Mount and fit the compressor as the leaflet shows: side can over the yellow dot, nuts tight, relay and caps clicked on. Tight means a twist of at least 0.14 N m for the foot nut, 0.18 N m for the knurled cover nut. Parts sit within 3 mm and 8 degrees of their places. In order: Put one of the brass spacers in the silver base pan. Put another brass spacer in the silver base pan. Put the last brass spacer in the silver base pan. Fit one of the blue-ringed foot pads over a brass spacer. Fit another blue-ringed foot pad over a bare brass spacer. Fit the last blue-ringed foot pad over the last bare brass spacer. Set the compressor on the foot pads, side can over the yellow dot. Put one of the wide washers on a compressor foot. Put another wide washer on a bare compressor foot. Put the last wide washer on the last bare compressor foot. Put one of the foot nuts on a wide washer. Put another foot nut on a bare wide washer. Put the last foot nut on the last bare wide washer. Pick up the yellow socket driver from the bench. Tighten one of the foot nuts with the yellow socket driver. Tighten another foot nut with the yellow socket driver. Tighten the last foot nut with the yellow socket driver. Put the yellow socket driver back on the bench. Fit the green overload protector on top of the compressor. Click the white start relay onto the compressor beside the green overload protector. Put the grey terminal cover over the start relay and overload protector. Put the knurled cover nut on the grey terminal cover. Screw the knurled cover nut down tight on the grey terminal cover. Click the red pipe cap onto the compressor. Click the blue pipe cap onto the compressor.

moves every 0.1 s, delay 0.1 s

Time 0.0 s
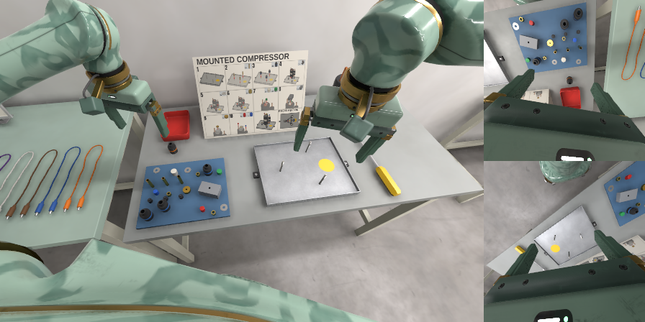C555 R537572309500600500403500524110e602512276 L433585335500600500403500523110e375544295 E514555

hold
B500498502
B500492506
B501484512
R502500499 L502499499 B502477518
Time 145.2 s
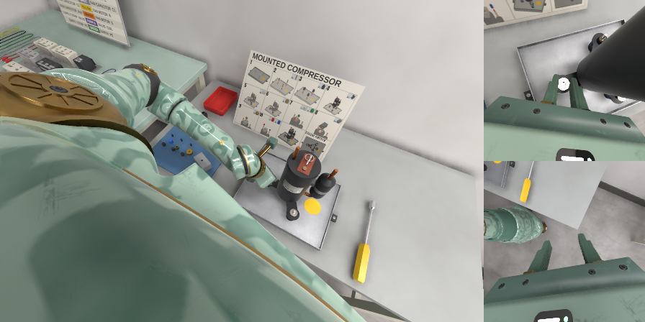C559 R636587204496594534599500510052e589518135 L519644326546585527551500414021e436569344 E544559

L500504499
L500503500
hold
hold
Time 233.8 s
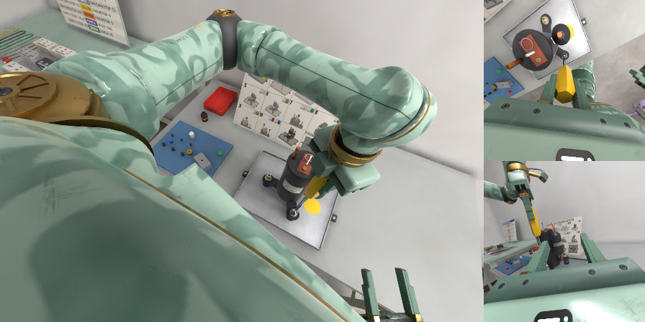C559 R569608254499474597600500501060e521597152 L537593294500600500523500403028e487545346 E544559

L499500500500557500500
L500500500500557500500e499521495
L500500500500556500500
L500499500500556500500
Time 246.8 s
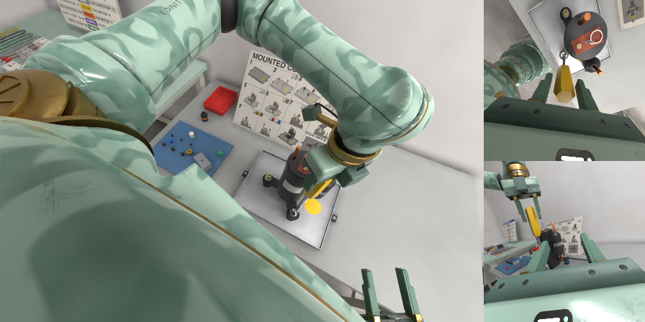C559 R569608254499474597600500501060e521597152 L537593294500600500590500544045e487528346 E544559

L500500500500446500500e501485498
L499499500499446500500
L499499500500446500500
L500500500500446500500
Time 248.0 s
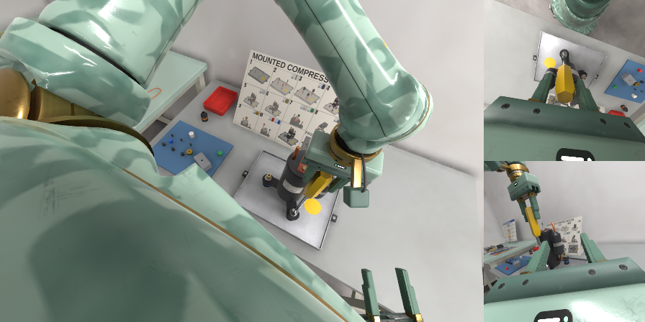C559 R569608254499474597600500501060e521597152 L537593294500600501406500533045e490505339 E544559

hold
L500500500
hold
L500500500500500500497
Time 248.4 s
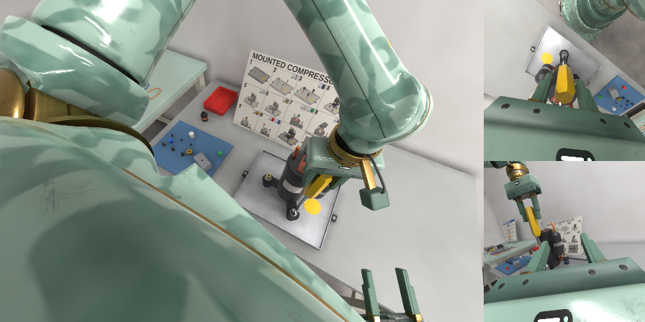C559 R569608254499474597600500501060e521597152 L537593294500600500401500514045e491502337 E544559

hold
L500500500500500500497
hold
L499499500500500500497
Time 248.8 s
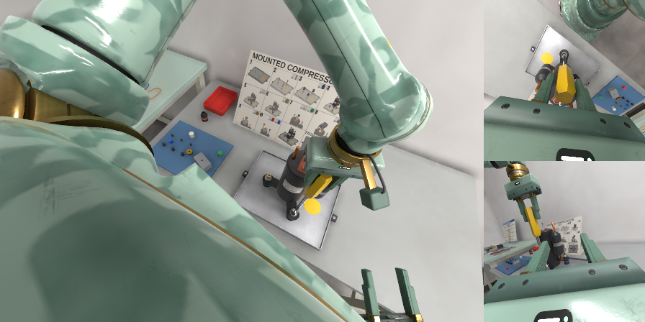C559 R569608254499474597600500501060e521597152 L537593294500600500401500514039e491502337 E544559

hold
L500499500500500499497
hold
L500500500500500500497
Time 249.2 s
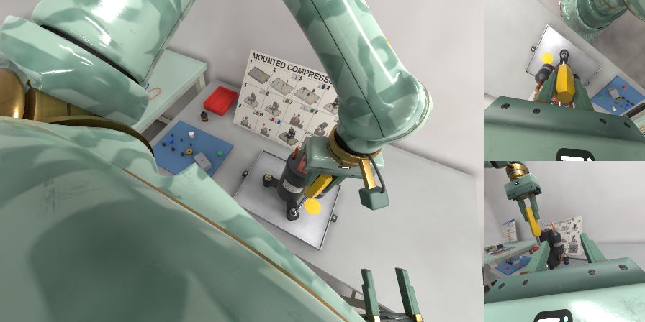C559 R569608254499474597600500501060e521597152 L537593294500600500401500514033e491502337 E544559

hold
L500500499500500500497
hold
L500500500500500500497
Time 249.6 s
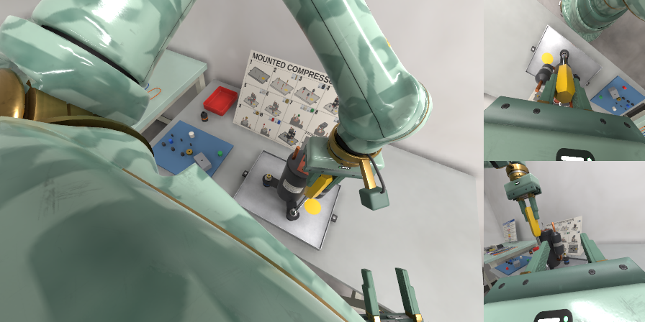C559 R569608254499474597600500501060e521597152 L537593294500600500401500514028e491502337 E544559

hold
hold
hold
L499500500500512500500
L499500500500533500500
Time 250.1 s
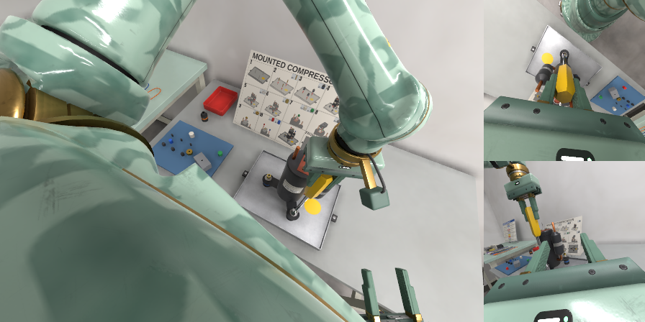C559 R569608254499474597600500501060e521597152 L537593294500600500401500514028e491502337 E544559

L500500500500548500500e497521511
L500500500500553501500
L500500500500554501500
L499500499500554501500
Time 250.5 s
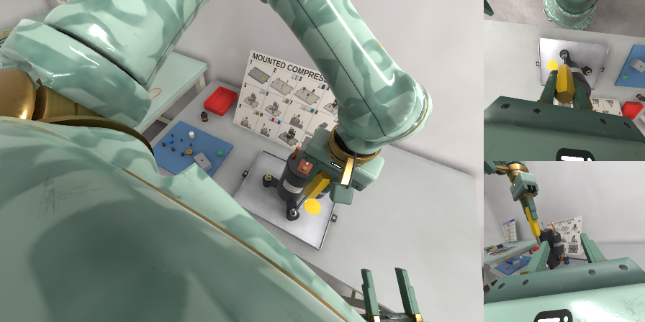C559 R569608254499474597600500501060e521597152 L537593294500600500426500568028e490509341 E544559

L499500499500554501500
L500500500500554501500
L500500500500554500500
L500500500500554500500
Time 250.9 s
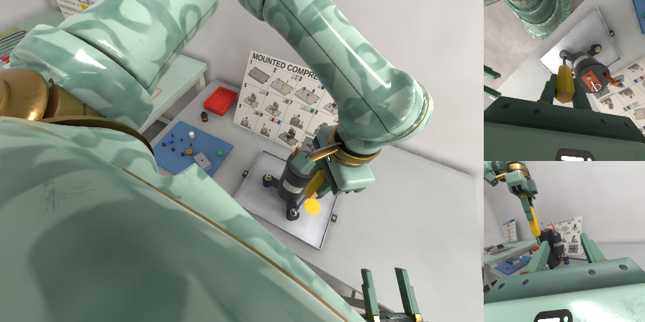C559 R569608254499474597600500501060e521597152 L537593294500600500496500600028e489517344 E544559

L500500500500554500500e497520505
L500500500500554500500
L500500500500554500500
L500500500500554500500
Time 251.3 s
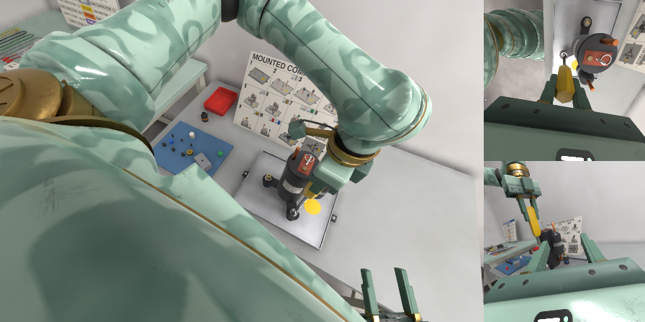C559 R569609254499474597600500501060e522597152 L537594294500600500568500574028e488525346 E544559

L500500499500554500500e499520502
L500500499500554500500
L500500500500553500500
L500500500500553500500
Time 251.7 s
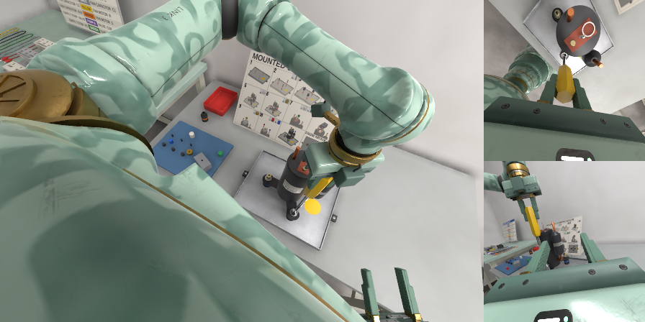C559 R569608254499474597600500501060e521597152 L537593294500600500600500504028e487532346 E544559

L500500499500554500500e498522500
L500500499500554500500
L500500500500554500500
L500499500500554500500
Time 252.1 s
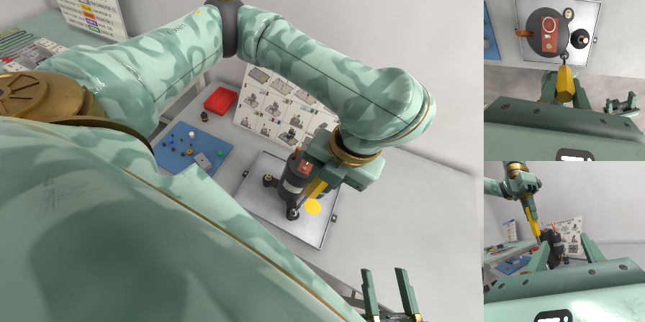C559 R569609254499474597600500501060e521597152 L537593294500600500574501433028e487540346 E544559

L500499500500554500500
L500499500500554500500e499520497
L500500500500554500500
L500500499500553500500
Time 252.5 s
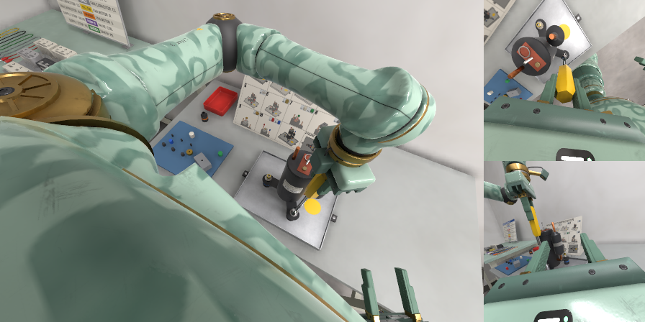C559 R569608254499474597600500501060e521597152 L537593294500600500504500400028e487548345 E544559

L500500499500554500500
L500500500500554500500e500520494
L500500500500554500500
L500499500500554500500
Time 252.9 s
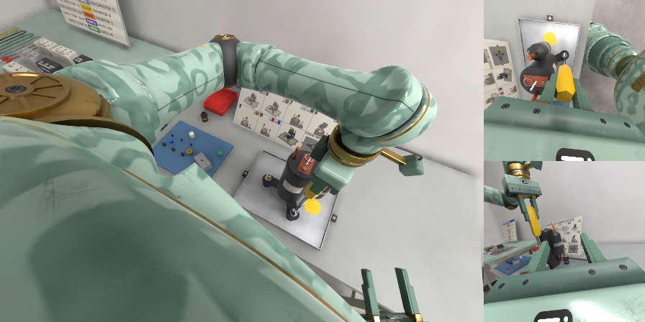C559 R569608254499474597600500501060e521597152 L537593294500600500432500426028e487555343 E544559

L500499500500554499500e500519492
L500499500500553499500
L500500499500542499500
L501500499500521499500
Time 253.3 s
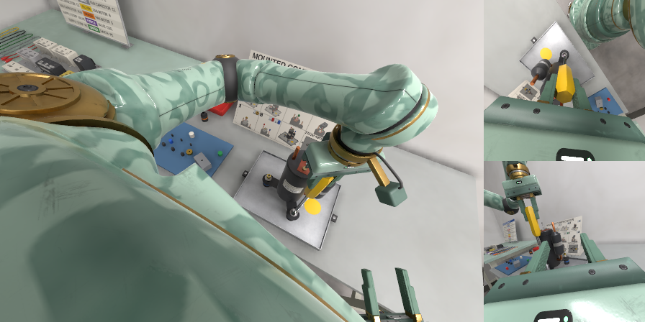C559 R569608254499474597600500501060e521597152 L536593294499600500400499496028e487562340 E544559

L501500499500506499500
hold
L500500500
L500500500500499499517
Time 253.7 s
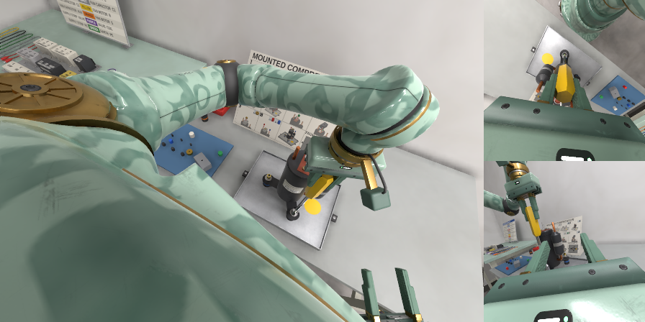C559 R569608254499474597600500501060e521597152 L537593294499600500401499515028e487564339 E544559

hold
hold
hold
L500499500500489500500
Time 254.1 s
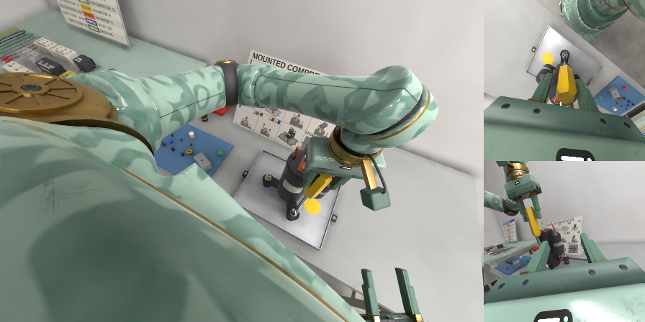C559 R569608254499474597600500501060e521597152 L537593294500600500401500514045e487564339 E544559

L500499500500469500500e499493503
L500500500500454499500
L499500500500448499500
L499500500500447500500
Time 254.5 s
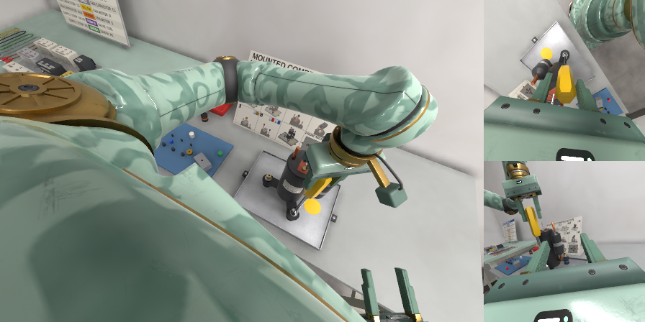C559 R569609254499474597600500501060e521597152 L537593294500600500403500476045e487561341 E544559

L500499500499448500500e500483507
L500499500499448499500
L499499500500448499500
L499499500500448500500e500482505
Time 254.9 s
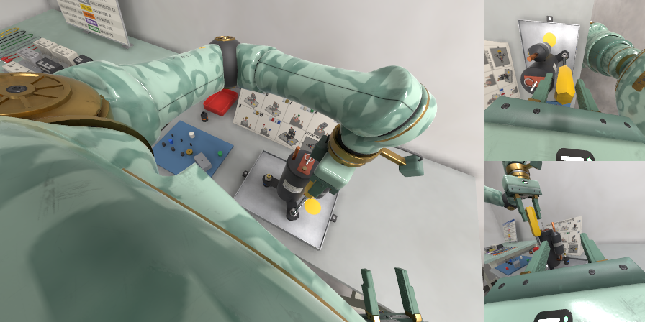C559 R569608254499474597600500501060e521597152 L537593294500600500446500416045e486553344 E544559

L500500500500448500500
L500500500500448500500
L500499500500448500500
L499499499499448499500e500484502
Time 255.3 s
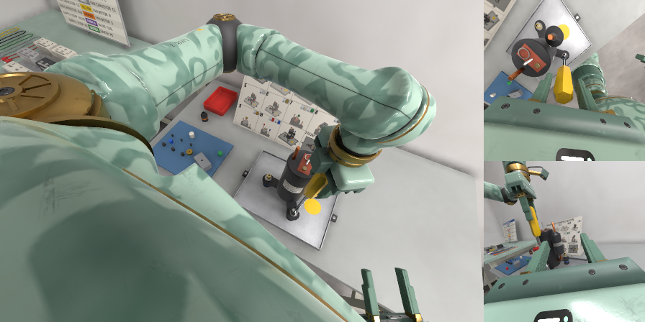C559 R569608254499474597600500501060e521597152 L537593294500600501519501402045e487545346 E544559

L499500499500448499500
L499500500500448500500
L500499501500448500500
L500499500500448500500e500485501
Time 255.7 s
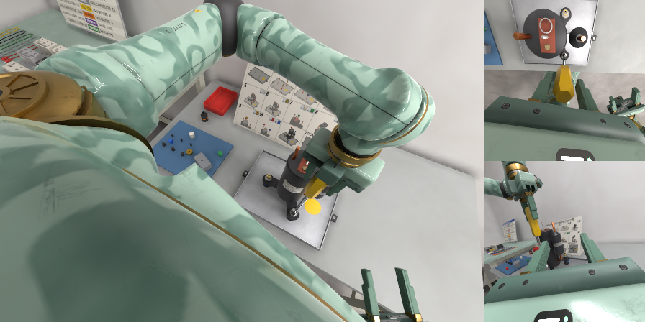C559 R569608254499474597600500501060e521597152 L537593294500600500582500442045e487538346 E544559

L500499500500447500500
L500500500500447500500
L500500500500448500500
L499500499500448499500
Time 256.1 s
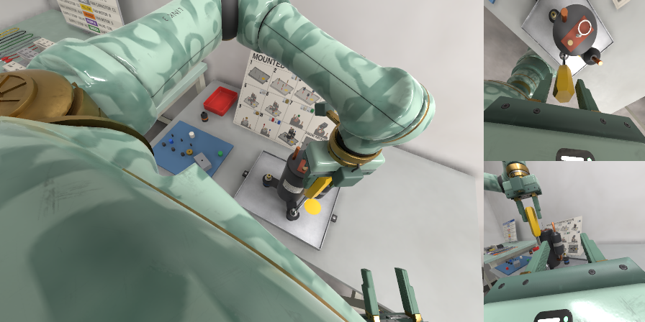C559 R569608254499474597600500501060e522597152 L537593294500600501599500515045e488531346 E544559

L499499499500448499500
L499499500500460500500e500489499
L500499500499480500500
hold
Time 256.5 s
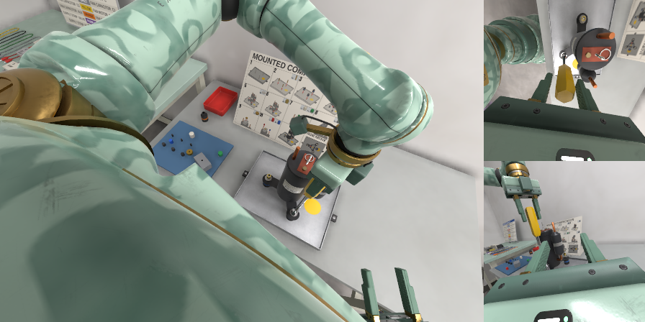C559 R569609254499474597600500501060e522597152 L537593294500600501566499575045e488524346 E544559

L500500500500499500500
hold
L500500500500500500497
L500500500500501500500
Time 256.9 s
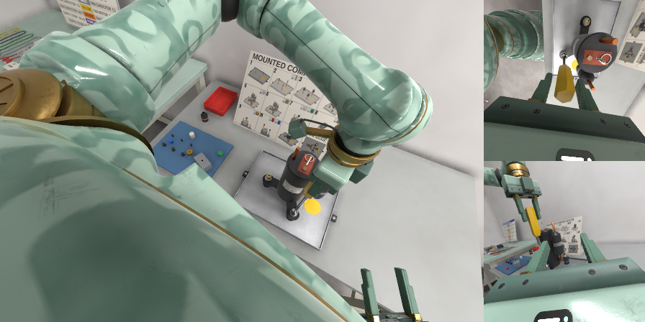C559 R569609254499474597600500501060e522597152 L537594294500600500561500579045e488524346 E544559

L500500500500501500497
L499499500500500500497
L499499500500500500497
L500499500500500500497
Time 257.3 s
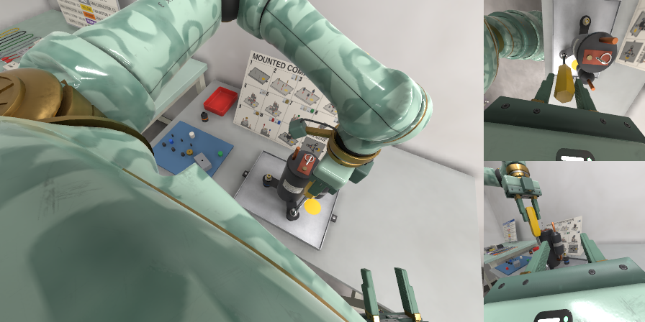C559 R569609254499474597600500501060e522597152 L537594294500600500562500579039e488524346 E544559

L500500499500500500497
L500500499500500500497
L500500500500500500497
L500500500500500500497
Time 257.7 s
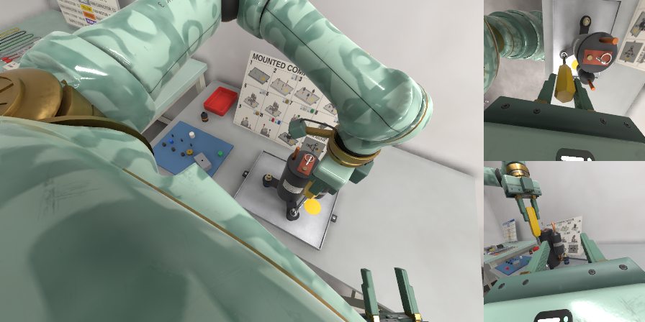C559 R569609254499474597600500501060e522597152 L537594294500600500562500579033e488524346 E544559

L500500500500500500497
L499499500500500500497
L499499500500500500497
hold
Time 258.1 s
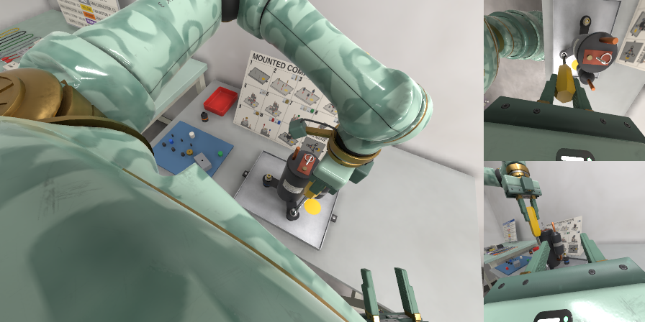C559 R569609254499474597600500501060e522597152 L537594294500600500562500579029e488524346 E544559

L500499500500500500497
hold
L500499500500511500500
L500500500500530500500
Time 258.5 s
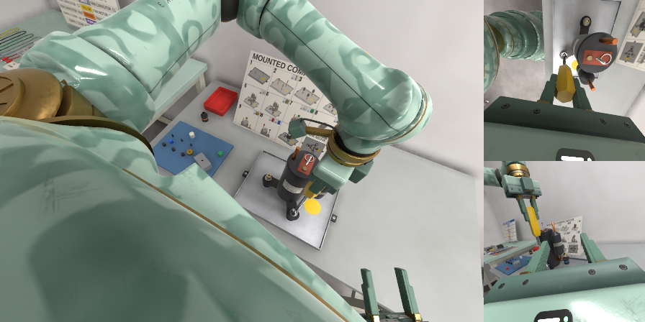C559 R569609254499474597600500501060e522597152 L537594294500600500562500579028e488524346 E544559

L500500499500544500500
L500499499500549500500
L500499500500550500500
L500499500500550500500e498519502
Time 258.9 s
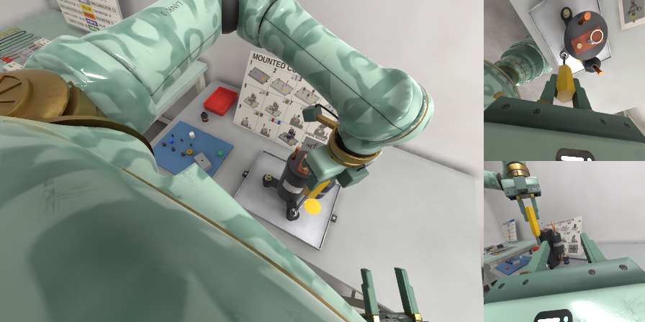C559 R569609254499474597600500501060e521597152 L537594294500600500596500526028e488529346 E544559

L500499500500550500500
L500499499500550500500
L500499499500550500500
L500500499500551500500
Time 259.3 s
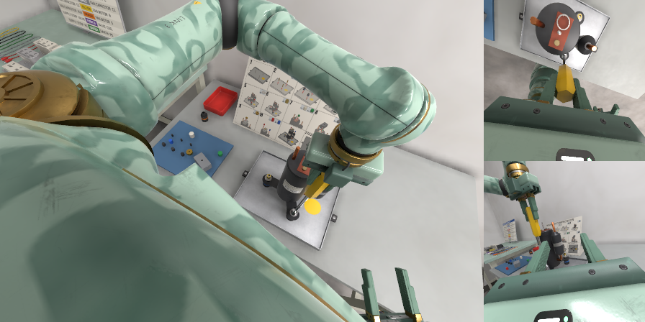C559 R569608254499474597600500501060e521597152 L537593294500600500590500456029e487536346 E544559

L500500500500541500500
L500500500500521500497
hold
hold
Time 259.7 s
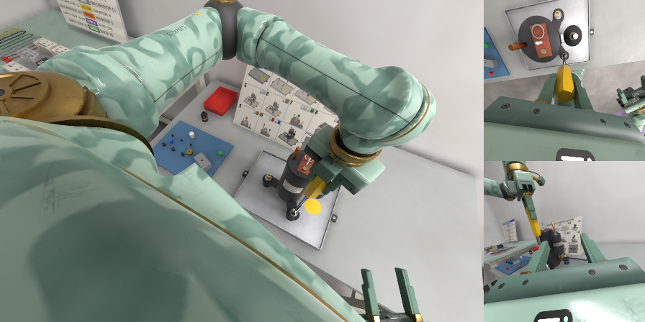C559 R569608254499474597600500501060e521597152 L537593294500600500562500422032e487540346 E544559

hold
hold
L500500499500501500514
hold
hold
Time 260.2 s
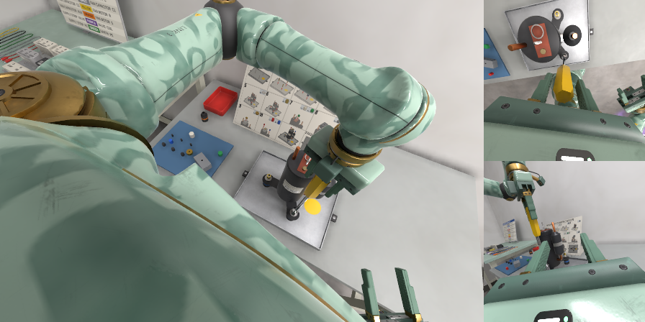C559 R569608254499474597600500501060e521597152 L537593294500600500562500421046e487540346 E544559

hold
L499500500500488500500
L499500500500466500500e500492501
L500499500500462500500
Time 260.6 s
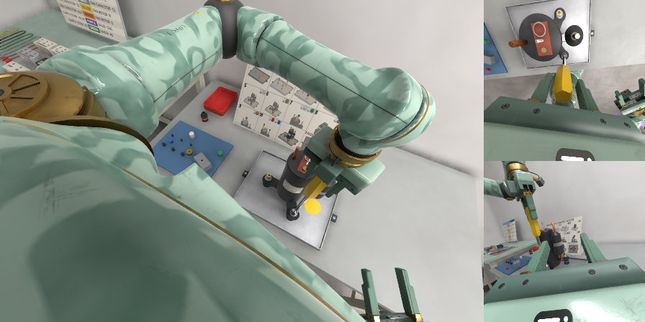C559 R569608254499474597600500501060e521597152 L537593294500600500571500429046e487540346 E544559

L500499500500479500500
L500500500500495500500
hold
hold
L499499500500500500460
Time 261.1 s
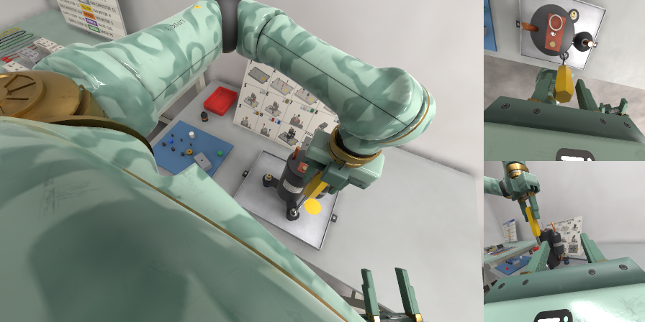C559 R569608254499474597600500501060e521597152 L537593294500600500588500452046e487537346 E544559

L499499500500500500460
L500499500500500500460
hold
hold
